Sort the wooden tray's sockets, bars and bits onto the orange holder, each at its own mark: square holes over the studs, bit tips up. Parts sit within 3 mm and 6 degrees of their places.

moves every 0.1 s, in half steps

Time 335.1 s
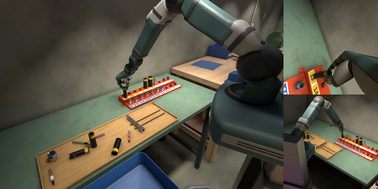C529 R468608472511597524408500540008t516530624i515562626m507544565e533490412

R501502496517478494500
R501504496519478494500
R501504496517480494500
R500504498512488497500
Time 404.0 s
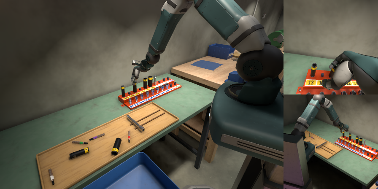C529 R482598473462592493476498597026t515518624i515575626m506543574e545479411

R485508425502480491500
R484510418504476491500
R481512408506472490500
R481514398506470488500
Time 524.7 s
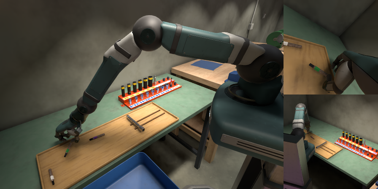C529 R413629377495600500401495511010t517528606i518563607m506543573e505513371

Rt501503500i501497499m500500499
Rt501501500i500501500m500500501
Rt500501500
hold
R500502498
R502504489502496502500
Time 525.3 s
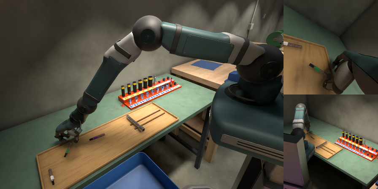C529 R413629376495600500401495510009t518529606i518564607m506543574e505513371

R501508479504490501500
R502510471506488501500
R501512467506486499500
R501512469506486499500
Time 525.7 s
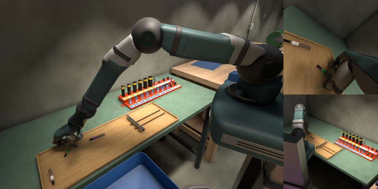C529 R413631371495600505400495501009t518529606i518564607m506543574e504515368

R502512473506488499500
R502514481504492501500
R499516488
R499516494500498500500
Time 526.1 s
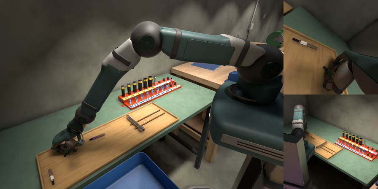C529 R413634367495600507400495496009t518529606i518564607m506543574e503517366

R500512498
R502506500
R502504500t500500501
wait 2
Rt500504501i500496501
hold
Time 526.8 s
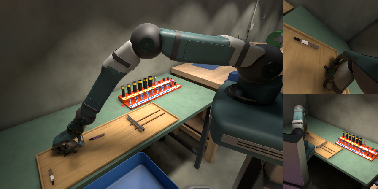C529 R413635367495600507400495495008t517530606i518563608m506543574e503518366

Ri500495500
Rt501503500i501495500
Rt500502500i500495500
Rt500498500i500495500
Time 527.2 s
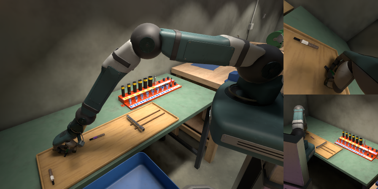C529 R413635367495600507400495495001t518534606i518558608m506543574e503518366

Rt500499499i500499499
Rt501502498i501498498m500500497
Ri500499499
Ri500498500m500500497
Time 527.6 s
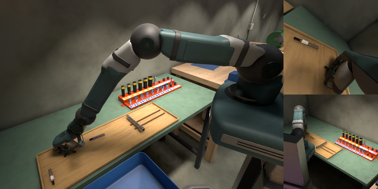C529 R413635367495600507400495495001t518534605i519557607m506543572e503518366

Rt500502500i500497500m500500497
Rm500500497
Rm500500497
R500492500
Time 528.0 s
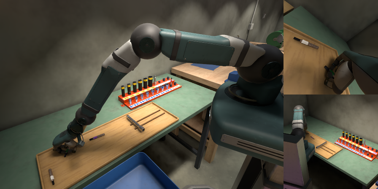C529 R413635367495600507400495495000t518535606i519556607m507544568e503518366

R500474500m500500497
R500448502497504503500t500503499i501496498
R502424502493510506500
R502422502486516511500t500504499m500501499
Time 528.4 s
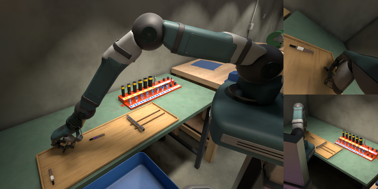C529 R413625367493600505400493499000t518535606i519556608m507544565e505510366

R502442502483522514500
R505466503479524515500
R503480503477524515500
R505490503477524515500
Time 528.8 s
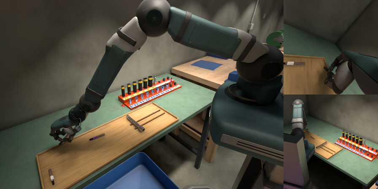C529 R414616367481598492403483517000t518535606i519556608m507544565e508502367

R505496503477522515500
R505500503475522518500
R504502501475522518500
R504502501475520516500
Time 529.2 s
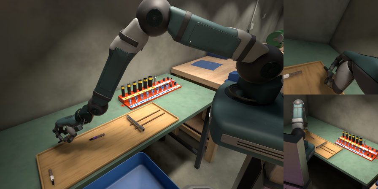C529 R414616367467592479410476536000t518535606i519556608m507544565e508503367

R504500501473520516500
R504500501473520518500
R505502503473518518500
R504504501473516518500
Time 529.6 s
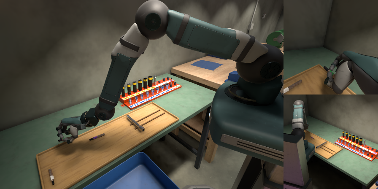C529 R414615366453582467419475553000t518535606i519556608m507544565e507505368

R504504501471516519500
R506502501471516517500
R504502501471514517500
R502502502471514519500
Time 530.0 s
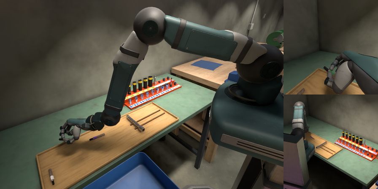C529 R415615366439567458429478567000t518535606i519556608m507544565e506509368

R504504501471512517500
R504502499475510516500
R502502500480508513500
R502502500484506510500
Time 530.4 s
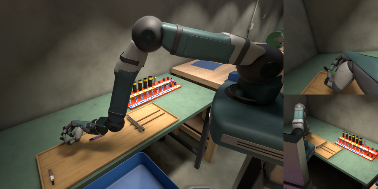C529 R415615366429551452437483576000t518535606i519556608m507544565e504514369

R502502502486504509500
R502502502488504509500
R500502500487504507500
R502502500487504507500
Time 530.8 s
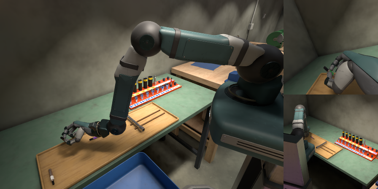C529 R415615366425542449440488579000t518535606i519556608m507544565e503517369

R502502500489504507500
R502502502489502507500
R500502500487502507500
R500502500487502507500
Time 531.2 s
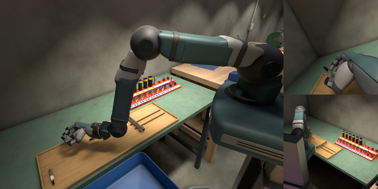C529 R415615366422533448442492581000t518535606i519556608m507544565e503520369

R502504500487502507500
R502504502487502507500
R502504502487502507500
R500504500489502507500
